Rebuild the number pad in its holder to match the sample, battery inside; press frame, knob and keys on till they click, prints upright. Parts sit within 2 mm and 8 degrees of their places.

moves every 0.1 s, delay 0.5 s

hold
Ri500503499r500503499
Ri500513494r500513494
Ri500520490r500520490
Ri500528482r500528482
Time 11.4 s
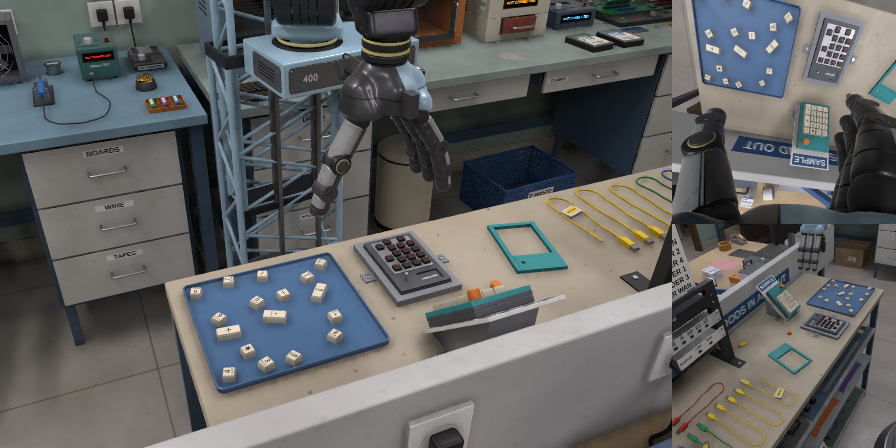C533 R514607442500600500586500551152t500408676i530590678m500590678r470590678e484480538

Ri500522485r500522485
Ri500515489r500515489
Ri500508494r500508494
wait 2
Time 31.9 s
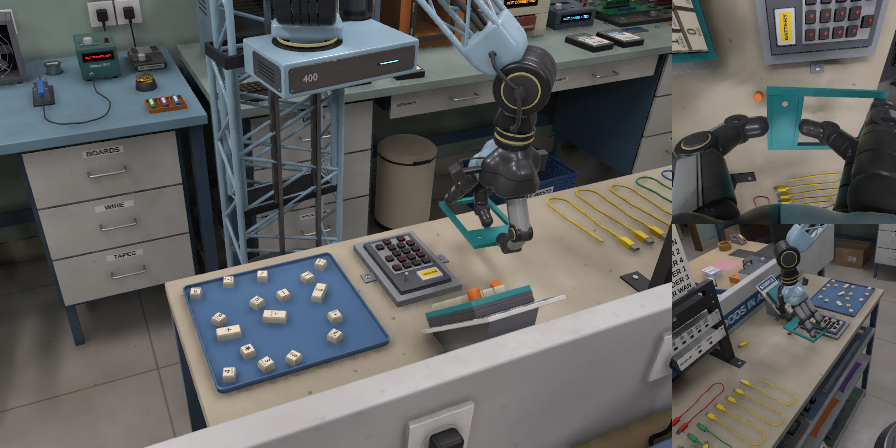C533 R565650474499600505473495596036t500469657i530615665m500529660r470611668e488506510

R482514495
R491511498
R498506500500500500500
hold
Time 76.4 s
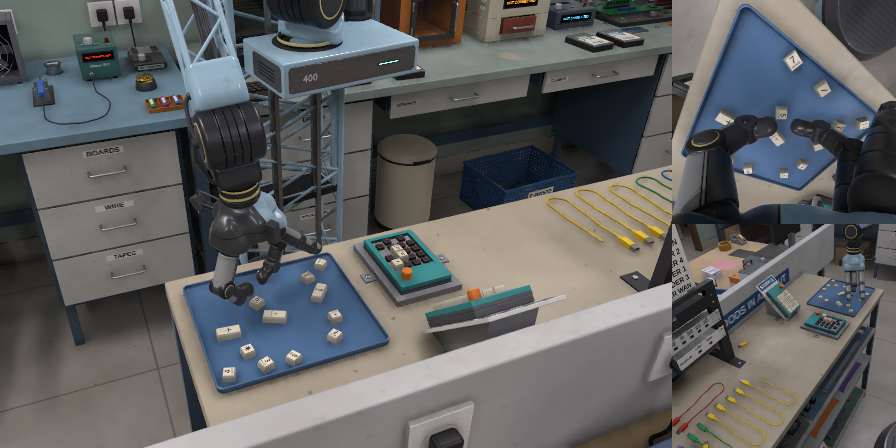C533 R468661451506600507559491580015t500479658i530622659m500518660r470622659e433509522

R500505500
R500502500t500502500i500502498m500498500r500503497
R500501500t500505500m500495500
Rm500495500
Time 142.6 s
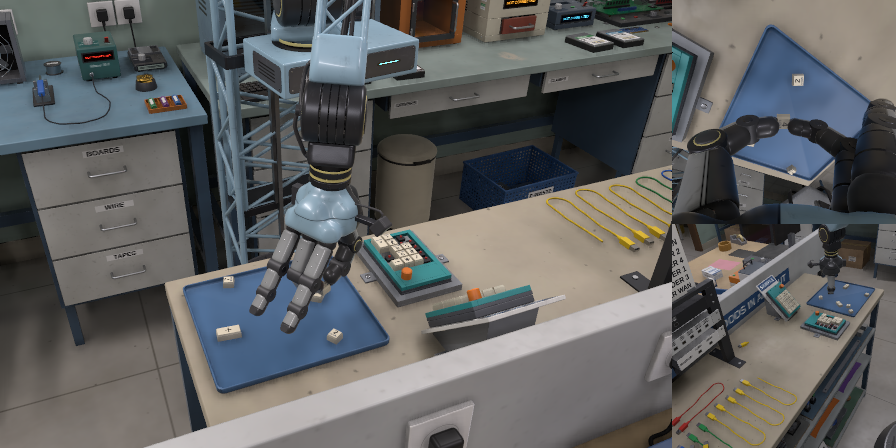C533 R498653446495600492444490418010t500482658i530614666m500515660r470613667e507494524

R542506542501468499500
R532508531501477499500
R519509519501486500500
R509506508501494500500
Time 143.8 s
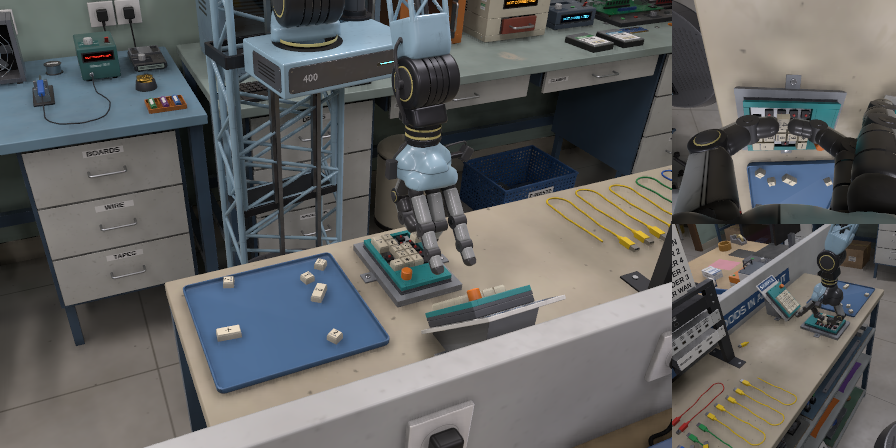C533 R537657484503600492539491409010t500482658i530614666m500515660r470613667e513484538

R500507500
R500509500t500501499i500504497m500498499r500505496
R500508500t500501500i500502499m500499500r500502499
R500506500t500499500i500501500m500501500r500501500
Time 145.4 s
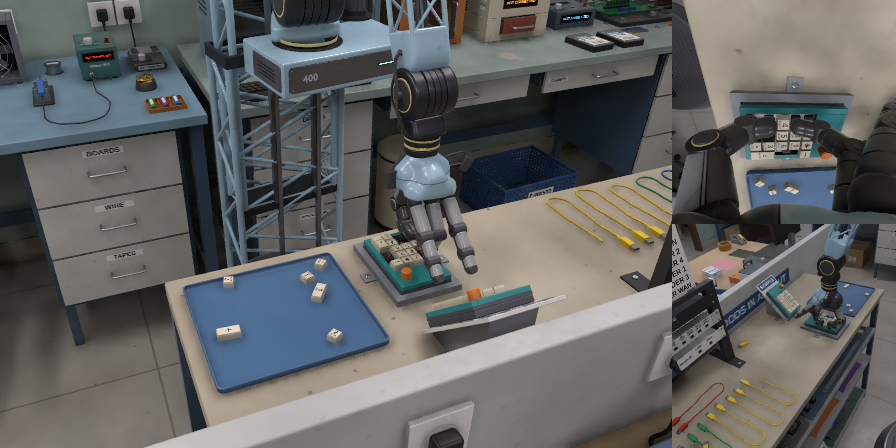C533 R537661484503600492538491408015t500480658i530623658m500518660r470621661e515487534

R505502490
R503504494
R501506497
R500506499
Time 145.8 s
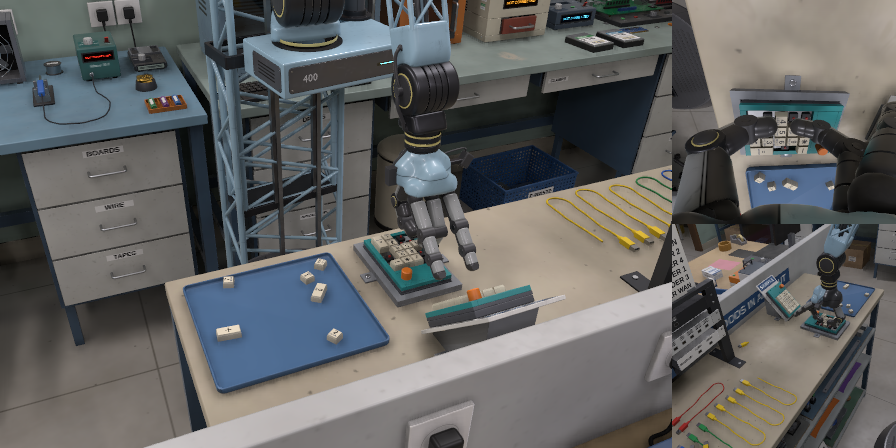C533 R538659483503600492538491408015t500480658i530625657m500518660r470621660e514486535

R500507499
R500506499
hold
Rt500499503
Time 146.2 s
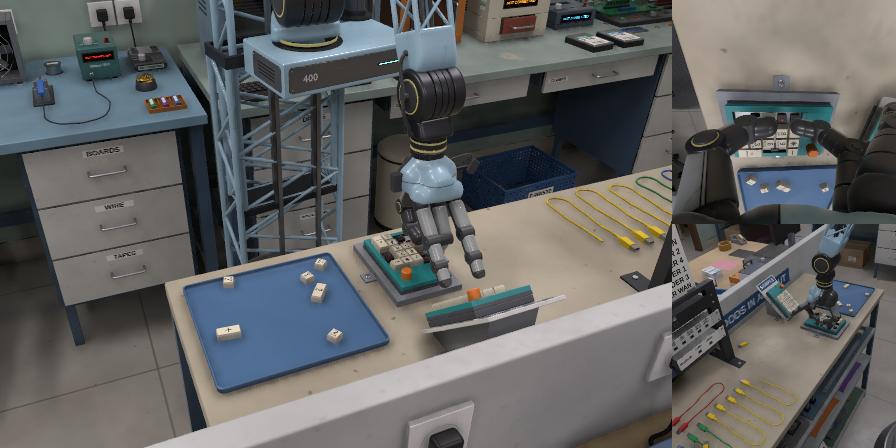C533 R539660480503600492538492408015t500480657i530624657m500518660r470622660e515488533

Rt500498504
hold
R500502499
R498498498t500498505
R490490494500495498500
R479482490500488498500t500498503
R468482485501482497500t500500499e453492496
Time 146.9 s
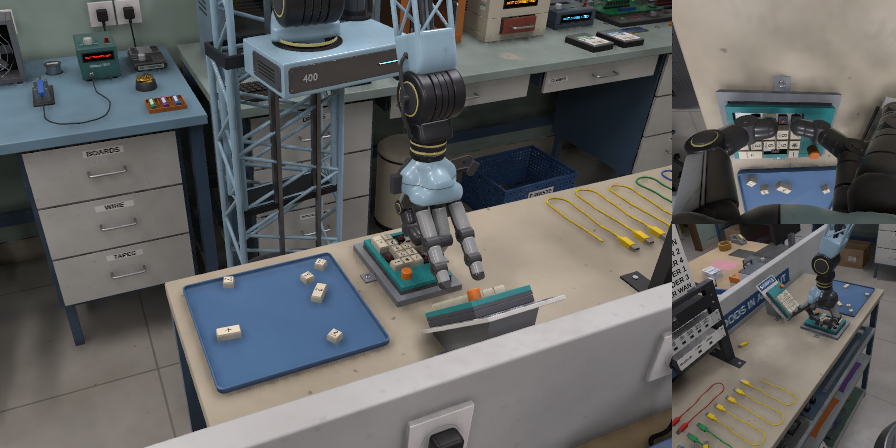C533 R539661480503600493538492408014t500480656i530624657m500518660r470622660e515488533

R463488482502479497500t500501498e453498492
R461493480502477497500e456502490
R459495479502476497500e462505489
R458498479503476497500t500500499e466508487
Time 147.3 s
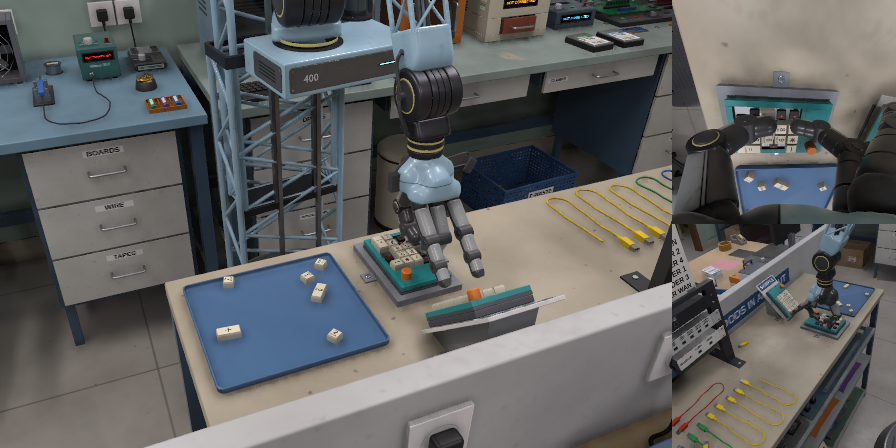C533 R537658478504600493542492410016t500479660i530624657m500518660r470622660e512487533

R457502478504476497500e463513484
R453508476504473497500
R449512474504470498500
R458517479503476499500
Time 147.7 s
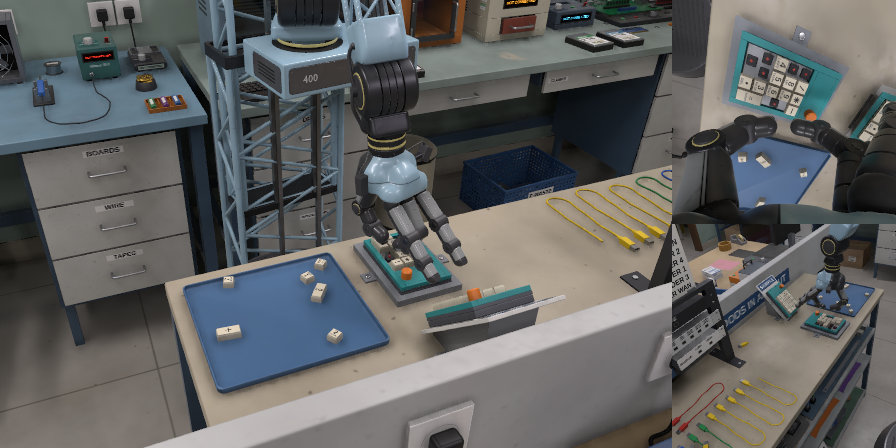C533 R521653471509600497568492427015t500479659i530624657m500518660r470622660e495486531

R475518487502486499500
R491512496501494500500
R498505499
hold
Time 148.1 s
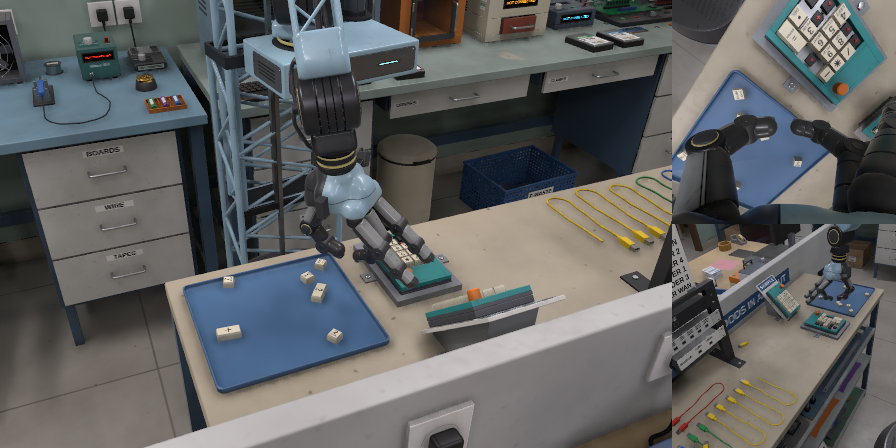C533 R503655462513599506590491456015t500479658i530624657m500518660r470622660e479491525

hold
hold
R500500500
hold
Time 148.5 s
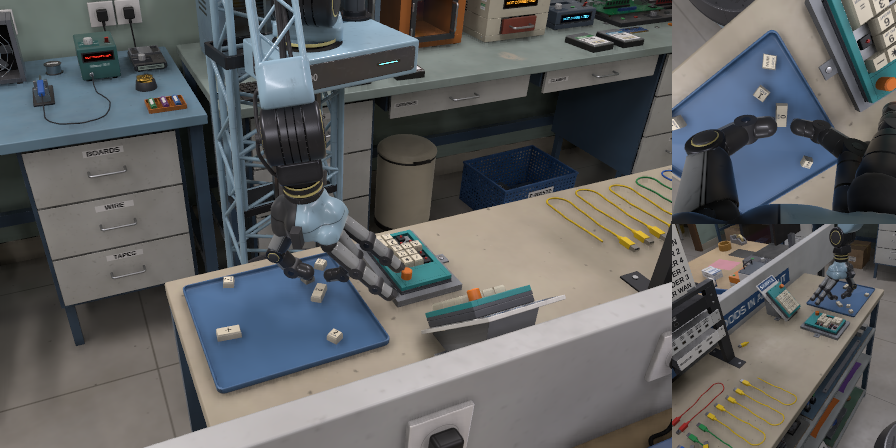C533 R493661458512599512596491474015t500479658i530624657m500518660r470622660e468499517

hold
R500503500
R500506500
R499510500
R499512501
R500512501
R500508500
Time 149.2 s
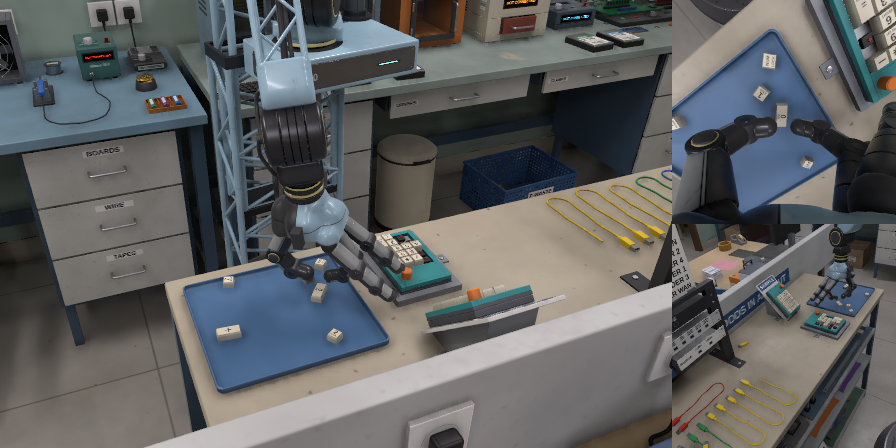C533 R493661458512599512596492474015t500479658i530624657m500518660r470622660e468499517

R500505500
Rt500502500m500498500r500503497
R500502500t500505500m500495500
Rm500495500
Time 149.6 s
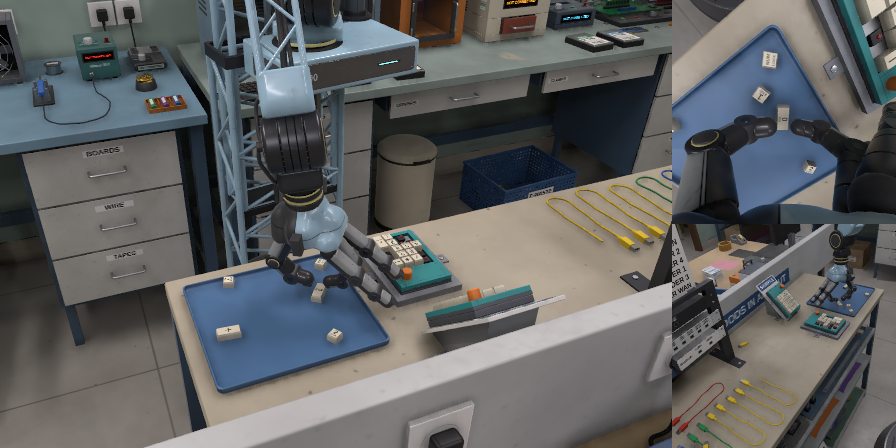C533 R493664458512599512596492474015t500479658i530624657m500518660r470622660e468502515

R500501500t500505500m500495500
Rt500500499m500498499r500503497
Ri500497503m500497498r500501499
Ri500495505
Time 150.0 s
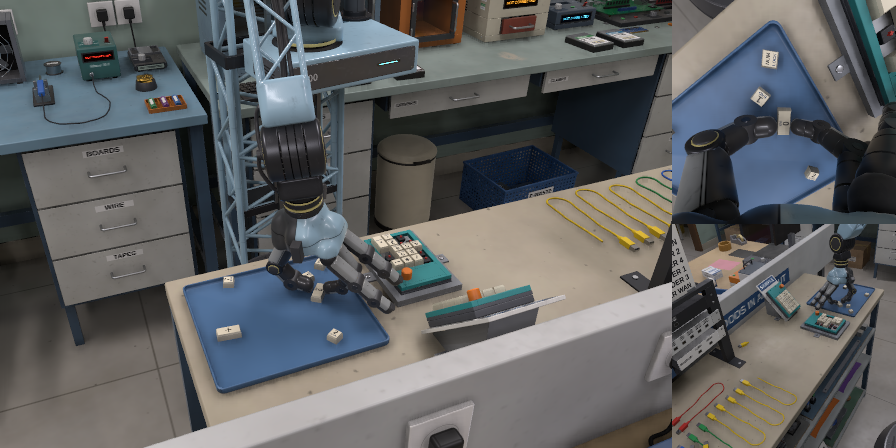C533 R493667458512599512596492474015t500479658i530624657m500518660r470622660e468503514

Rr500500499
R500497500i500498502
R501493501i500499501r500501499
R504484504499503500500
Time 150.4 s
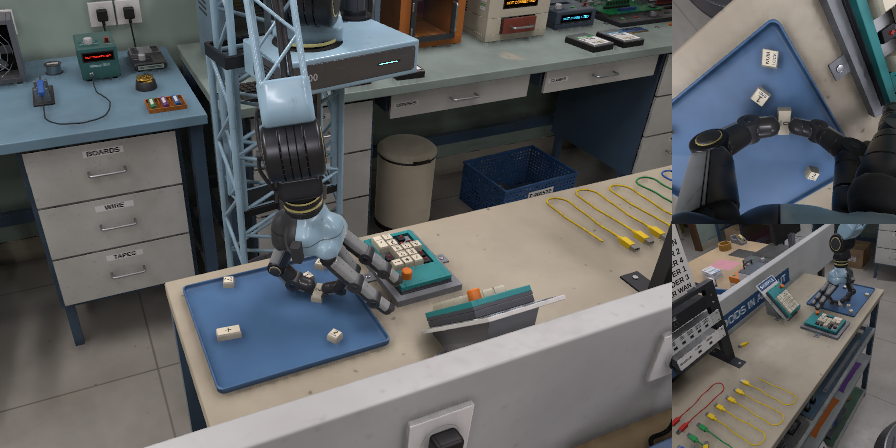C533 R493667458512599512596492474010t500482658i530624657m500515661r470620661e468503514

R509477509499507500500
R521473520500515500500
R532475530501522499500
R540481537501527500500
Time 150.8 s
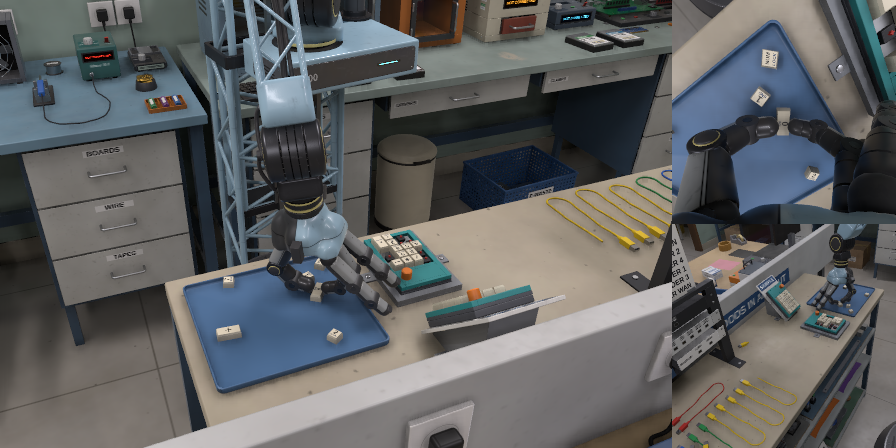C533 R493666458512599512596492474010t500481658i530620661m500515660r470616664e468503514

R541487539500529500500
R542493540500529500500
R542497540501529499500
R540502538501528499500
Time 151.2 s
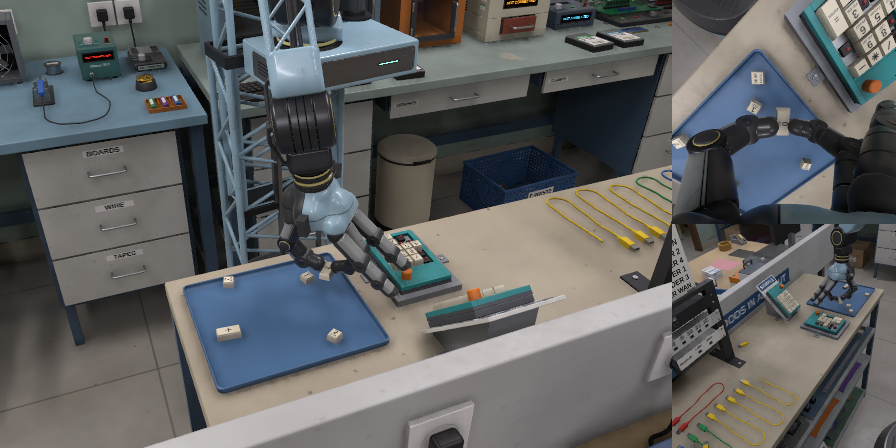C533 R499658463513599509591491460010t500481658i530620662m500515660r470616664e471496520

R537506535501525500500
R527509525500518500500
R517510515500510500500
R506507506500505500500
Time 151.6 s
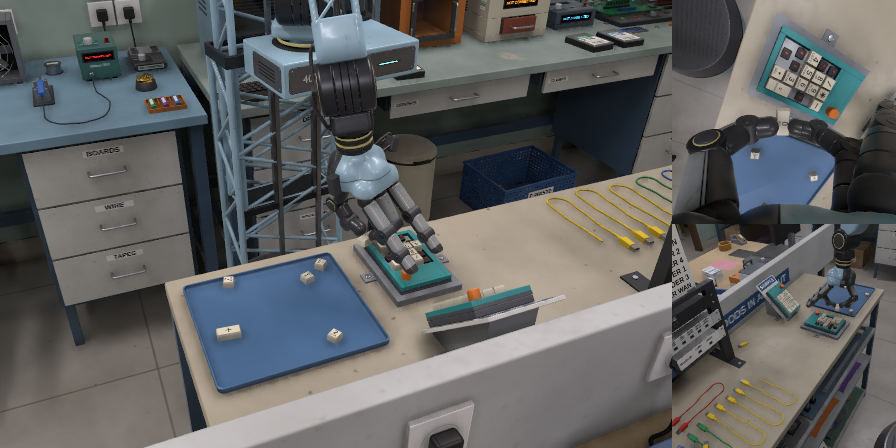C533 R519653481516599502563491423010t500481658i530620662m500515660r470616664e487483533

hold
hold
hold
hold
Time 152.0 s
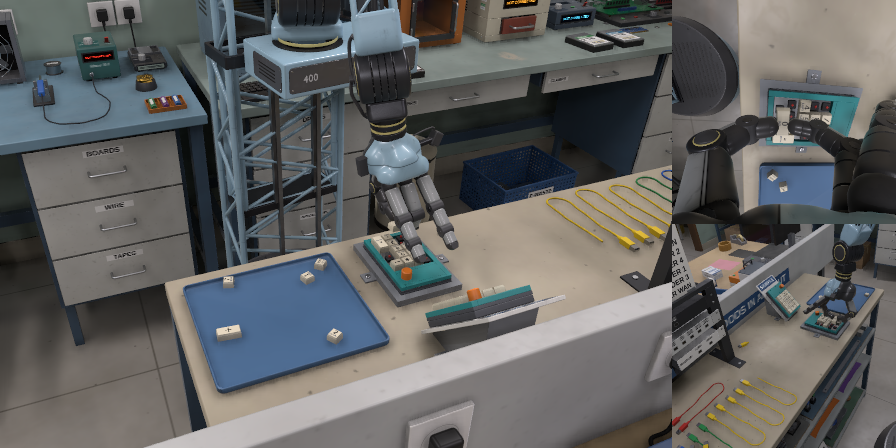C533 R530656492516599497539491409010t500481658i530620662m500515660r470616664e498482536

hold
hold
R500503500
R499505500
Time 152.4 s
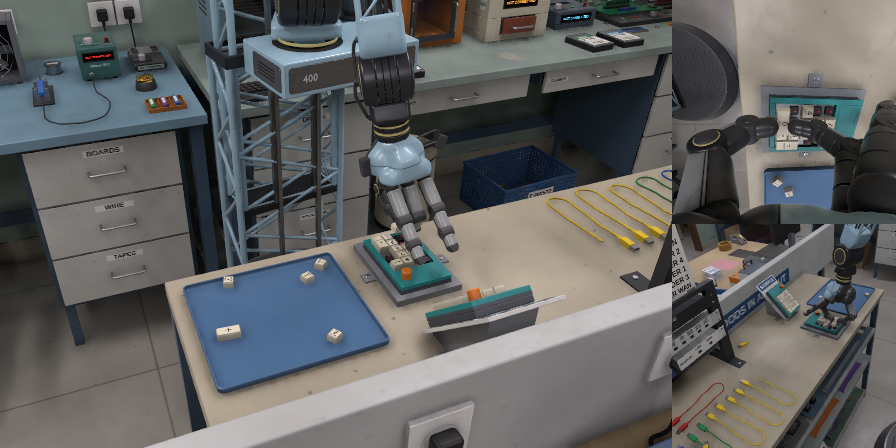C533 R531657492516599497538491408010t500481658i530620662m500515660r470616664e499482536

R499508499500501500500
R499508499m500499499r500502498
R500508500m500499500r500501499
R500506500t500499500m500501500r500501500
R500504500
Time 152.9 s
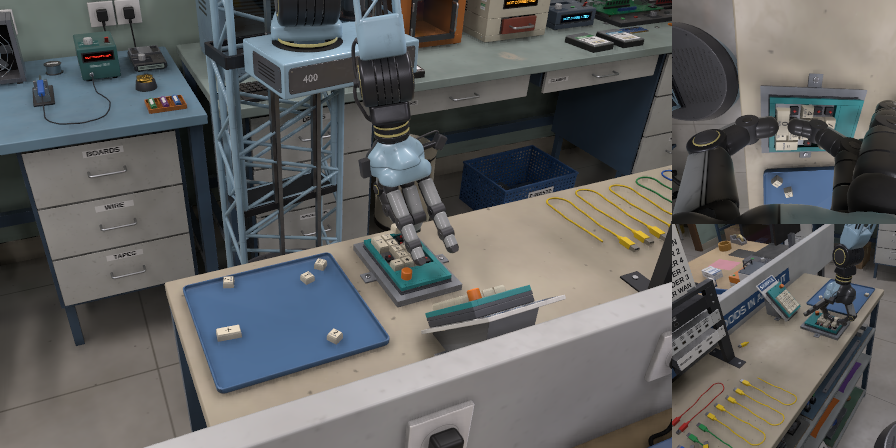C533 R531658492516599497538491408010t500481658i530620662m500515660r470616664e499483535

R500502500t500498500m500502500
Rt500498500r500503498
Rm500502500r500505496
Rr500501500
